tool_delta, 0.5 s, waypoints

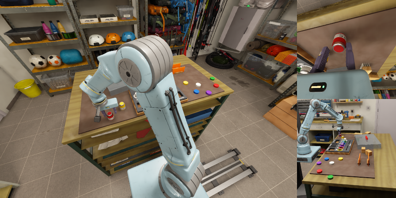R -237 488 368, 0 100 1, -94 0 -34, 46. Base. Camera 544, 0 71 70, 100 0 0

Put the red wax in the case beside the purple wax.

R499498511500500500500
